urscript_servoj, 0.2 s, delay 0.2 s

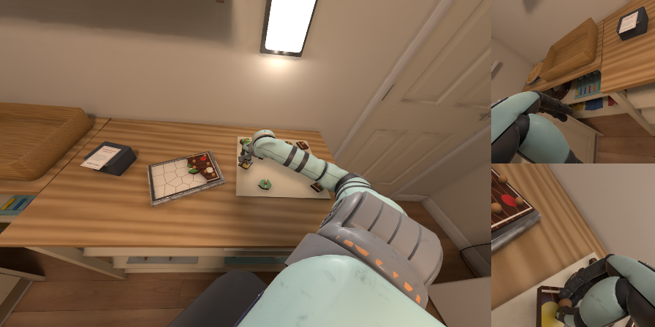R joints 8 58 -4 114 58 -89 76, 455 -422 63, 0 0 -100, 92 -40 0, 7, tips 12 29 104, 21 48 105, 6 49 105. L joints -51 93 72 125 111 -76 52, 375 416 303, 0 0 -100, -100 0 0, 81, tips 13 10 103, 18 -89 104, 3 -90 105. Torso joints 234. Base. Head -42 42. Camera 123 -57 579, 46 -50 -73, -67 -74 9
servoj([0.1386, 1.0167, -0.0638, 1.9977, 1.0051, -1.5565, 1.3289]) # right
rq_move(233) # right
set_thumb([0.012, 0.029, 0.104]) # right
set_index([0.021, 0.048, 0.105]) # right
set_middle([0.006, 0.049, 0.105]) # right
servoj([-0.8888, 1.6241, 1.2592, 2.1770, 1.9314, -1.3320, 0.9007]) # left
rq_move(0) # left
set_thumb([0.013, 0.010, 0.103]) # left
set_index([0.018, -0.089, 0.104]) # left
set_middle([0.003, -0.090, 0.105]) # left
set_torso([0.234])
set_base([0.000, 0.000, 0.0000])
set_head([-0.7373, 0.7266])

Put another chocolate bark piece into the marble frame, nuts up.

servoj([0.3471, 0.9909, -0.1793, 1.9710, 1.0952, -1.6115, 1.2373]) # right
rq_move(255) # right
set_thumb([0.013, 0.038, 0.102]) # right
set_index([0.019, 0.043, 0.104]) # right
set_middle([0.005, 0.046, 0.104]) # right
servoj([-0.8890, 1.6246, 1.2580, 2.1764, 1.9308, -1.3310, 0.9000]) # left
set_base([0.000, 0.000, 0.0004])
set_head([-0.7361, 0.7267])
